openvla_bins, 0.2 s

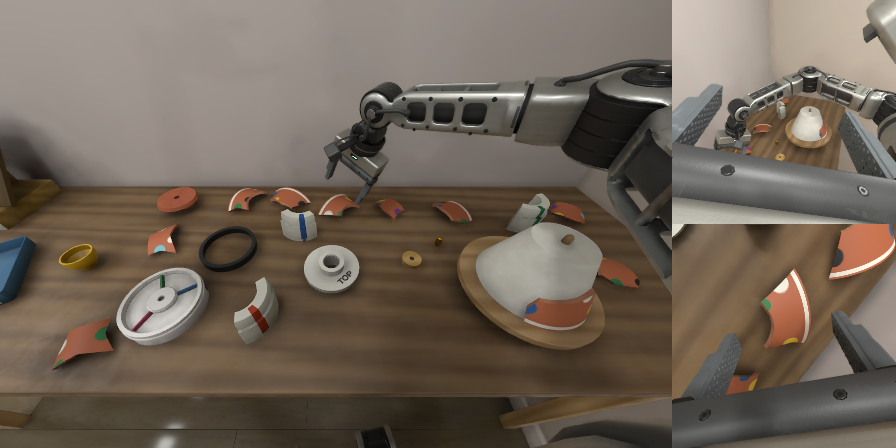R 21 -92 562, -28 52 81, -75 -64 16, 86. L -181 -180 62, 93 -19 30, 32 81 -50, 110. Base. Head -10 44. Camera 433, 0 -72 -69

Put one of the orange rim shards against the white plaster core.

121 135 163 117 145 117 167 128 128 128 128 128 128 255 128 128 128 128 128
